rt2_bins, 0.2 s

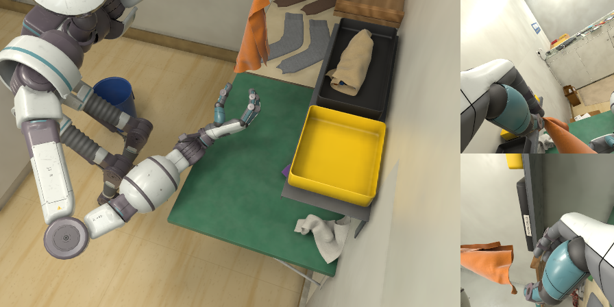R 680 -8 1033, 1 82 57, 100 -1 1, 54, tips 21 21 153, 29 95 155, 6 95 155. L 716 52 1364, 9 -37 -92, -18 91 -38, 0, tips 18 -46 154, 26 -63 155, 6 -56 152. Base. Camera 931 -805 1918, -19 53 -83, 95 32 -1

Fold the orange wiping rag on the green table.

0 124 134 133 138 129 128 142 128 128 128 128 127 128 128 127 128 128 128 138 128 128 128 255 128 128 128 128 128 128 128 128 128 128 128 128
